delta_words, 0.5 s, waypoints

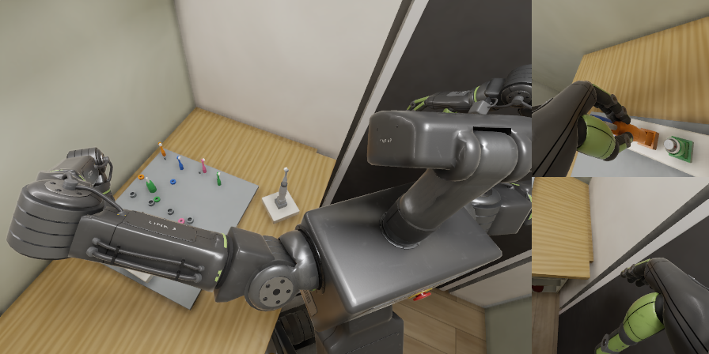R 459 498 537, 0 100 0, -57 0 82, 96, tips 15 -12 123, 21 106 124, 4 106 125, -13 107 122, -28 104 102. L -377 691 279, 0 100 0, -22 0 97, 12, tips 16 -33 124, 23 -57 124, 7 -63 125, -10 -42 56, -22 -42 51. Base. Camera 848, 4 81 58, 100 -5 0

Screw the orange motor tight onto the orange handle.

R right 0 tipaway 0 L away 1 cw 17 close 12t498487496i499504499m499510496r500499499l500500500
